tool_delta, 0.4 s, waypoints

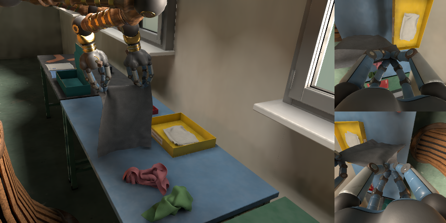R -278 433 1224, 22 97 12, -94 18 28, 8, tips 0 -13 181, 9 -1 179, 0 15 179, -11 3 180. L -94 438 1319, 22 97 12, 26 -18 95, 8, tips 0 15 176, 14 1 177, -1 -13 176, -12 -1 175. Base. Camera 808, 2 40 92, 100 -6 0

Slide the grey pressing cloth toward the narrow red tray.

R429604598492507500492t500511494i489501494m500488493r514497492 L607572598508508500492t500498499i494499497m500505497r505501498 B500500500
